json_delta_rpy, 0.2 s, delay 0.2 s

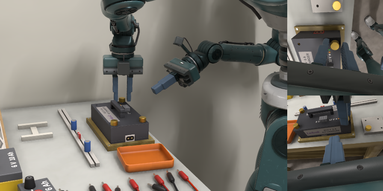R 362 29 99, 56 68 -47, 78 -63 1, 0. L 449 79 77, 0 -1 -100, -87 -49 0, 26. Base. Camera -40 1138 451, 35 -89 -30, -93 -38 3

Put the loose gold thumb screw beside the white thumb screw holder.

{"left": {"grip": 0.08}}
